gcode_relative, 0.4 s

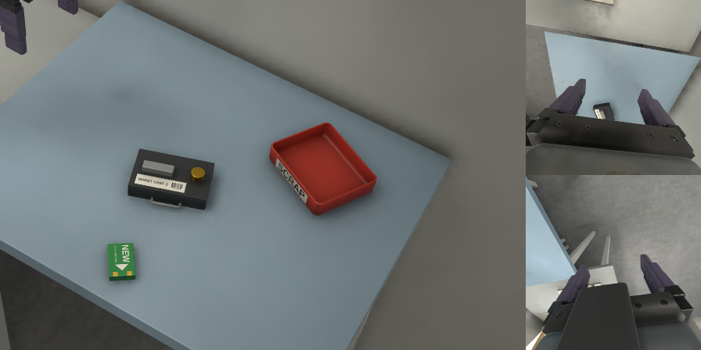R 384 69 182, 0 0 -100, 0 -100 0, 94. L 308 475 182, 0 0 -100, 0 100 0, 94. Base. Camera 939 -206 975, -24 60 -76, 85 51 13

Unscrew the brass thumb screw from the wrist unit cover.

M100 (base) 84.6 57.9 -5.8
